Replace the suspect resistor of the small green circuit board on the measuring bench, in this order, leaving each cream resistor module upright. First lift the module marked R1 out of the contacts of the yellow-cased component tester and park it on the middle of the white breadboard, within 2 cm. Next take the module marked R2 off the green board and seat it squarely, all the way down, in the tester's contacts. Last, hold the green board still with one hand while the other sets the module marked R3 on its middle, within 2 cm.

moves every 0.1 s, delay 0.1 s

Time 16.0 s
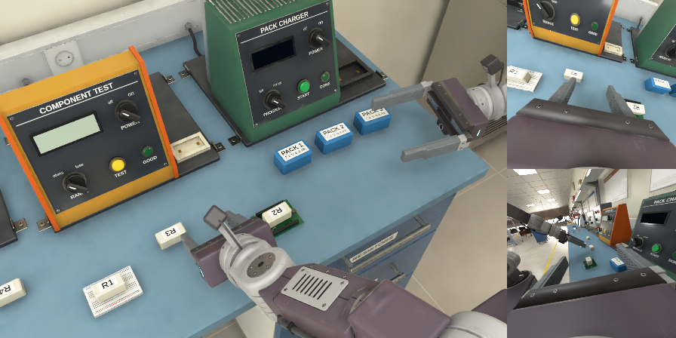C551 R561664399404507472472496596110e626620368 L487685364463564567586496551070e546606277

L549502524499501497500
L545503521
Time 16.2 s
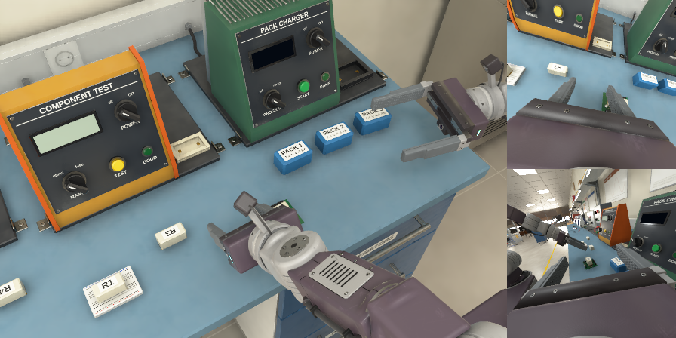C551 R561664399404507472472496596110e626620368 L500685370464566566586495551070e546606276

L539503518500501498500
L527501513
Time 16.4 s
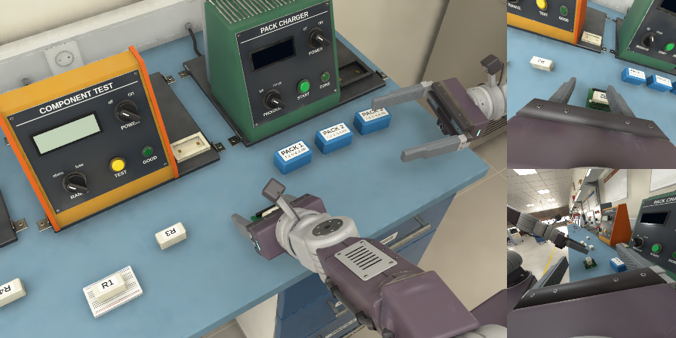C551 R561664399404507472472497596110e626620368 L509686374465566566586495551070e545606277

L513500506
hold
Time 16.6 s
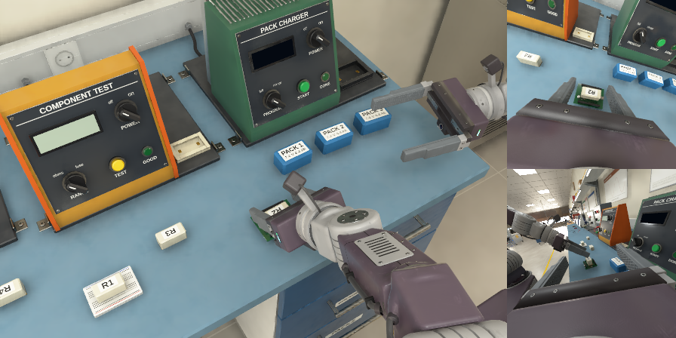C551 R561664399404507472472497596110e626620368 L514686377465567566586494551070e545606278

hold
hold
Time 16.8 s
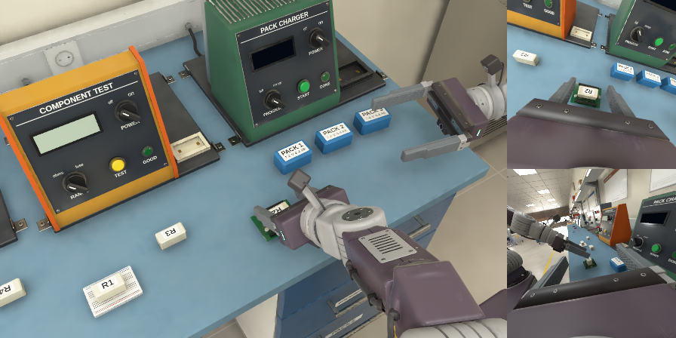C551 R561664399404507472472496596110e626620368 L514686377466567566586494550070e545606278

hold
hold
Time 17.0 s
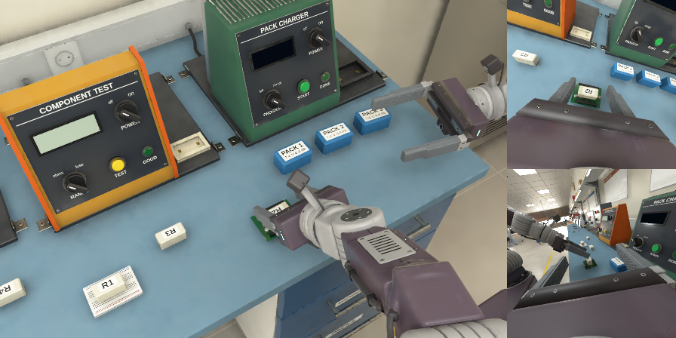C551 R561664399404507472472497596110e626620368 L514686377466567566586494550070e545606278

hold
L499500499
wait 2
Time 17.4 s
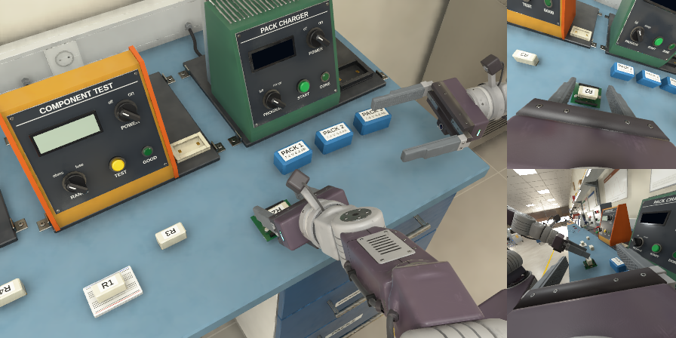C551 R561664399404507472472497596110e626620368 L514686377466567566586494550070e545606278

hold
L499504501
L497508503501499500500
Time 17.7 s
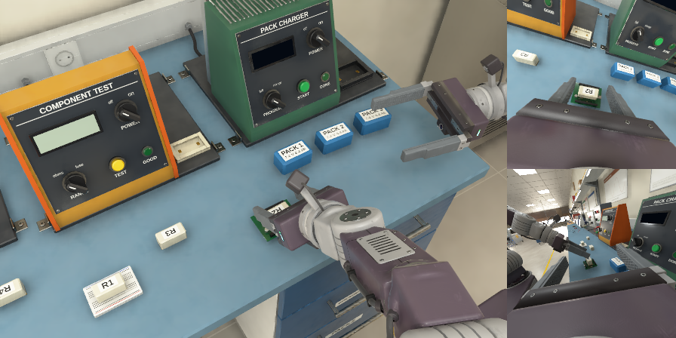C551 R561664399404507472472496596110e626620368 L514686377466567567586494550070e545606279

L496511504
L497511504502499501500
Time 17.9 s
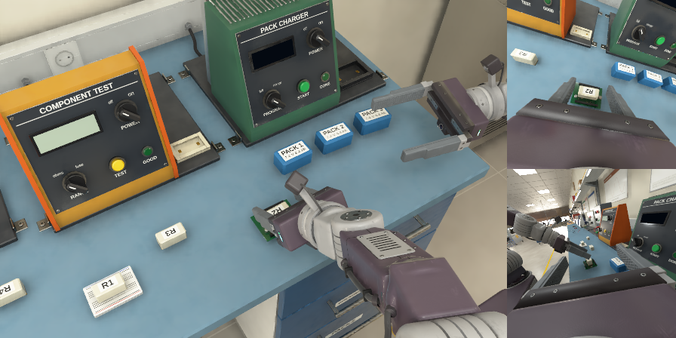C551 R561664399404507472472496596110e626620368 L514688377466566567586494551070e544606281

L498511502503499502500
L499509501504500502500
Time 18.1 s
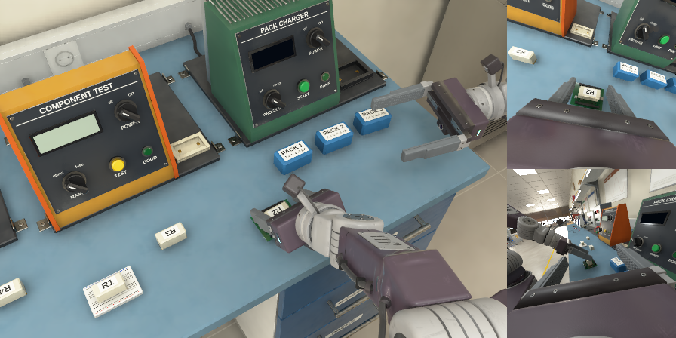C551 R561664399404507472472497596110e626620368 L513691379465565567586494551070e544606285

L500508500504501502500
L501507499504501502500
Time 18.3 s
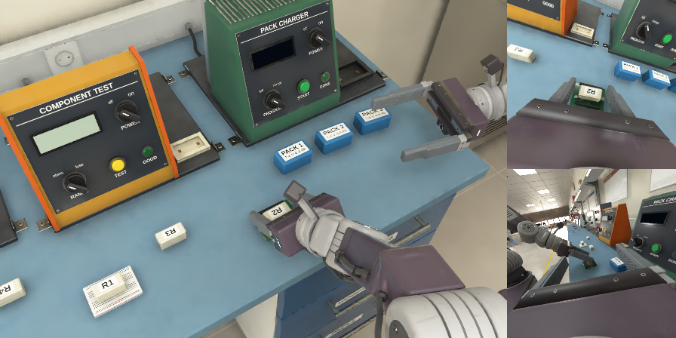C551 R561664399404507472472497596110e626620368 L513693379464563569586494551070e544606287

L501504500
L501501500
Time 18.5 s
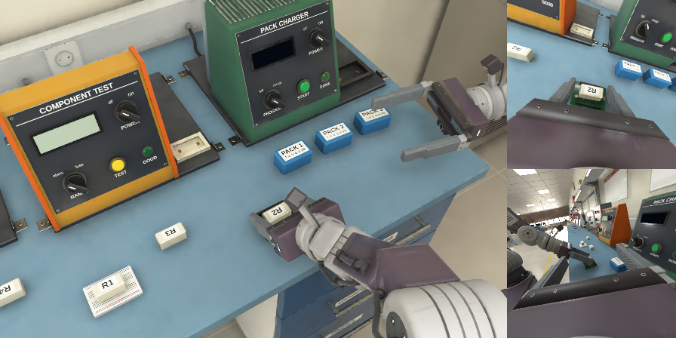C551 R561664399404507472472497596110e626620368 L513695379463560571586493550070e543607288

hold
hold
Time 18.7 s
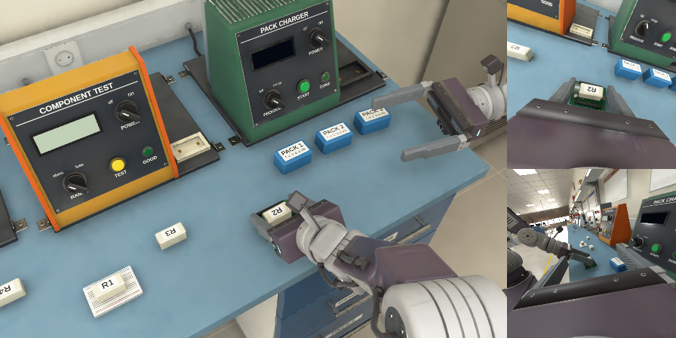C551 R561664399404507472472497596110e626620368 L513695379463560571586493550070e543607288

L500499499500500500460
L500499499500500500460
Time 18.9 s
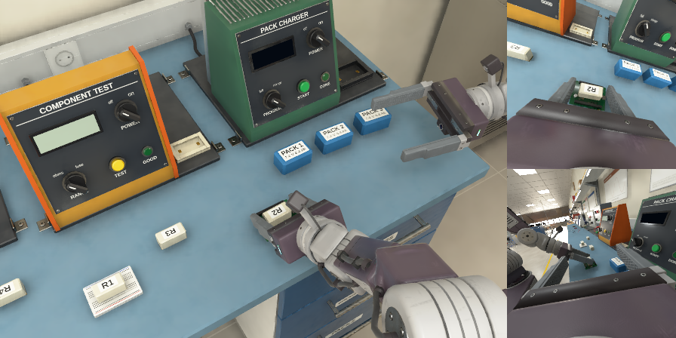C551 R561664399404507472472497596110e626620368 L513695379463560571586493550064e543607288

L500499499500500500460
L500500499500500500490
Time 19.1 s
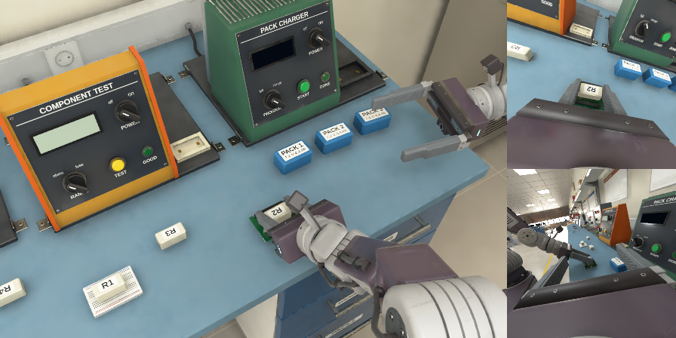C551 R561664399404507472472497596110e626620368 L513695379463560571586493550049e543607288

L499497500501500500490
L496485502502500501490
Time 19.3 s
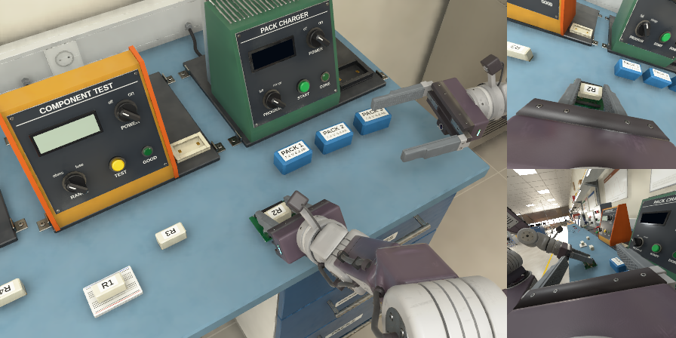C551 R561664399404507472472497596110e626620368 L513695379463560571586493550049e543607288

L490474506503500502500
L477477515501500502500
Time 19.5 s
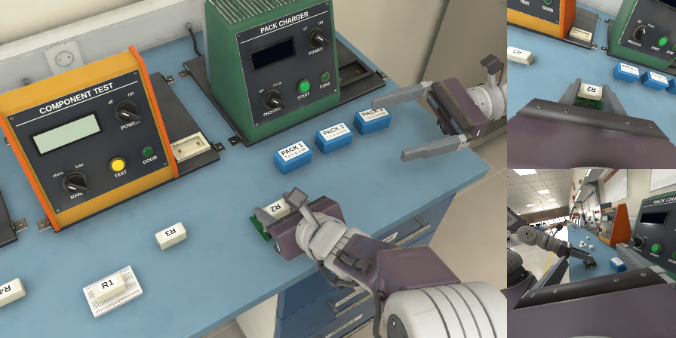C551 R561664399404507472472497596110e626620368 L511690380463558572586493550049e544606285

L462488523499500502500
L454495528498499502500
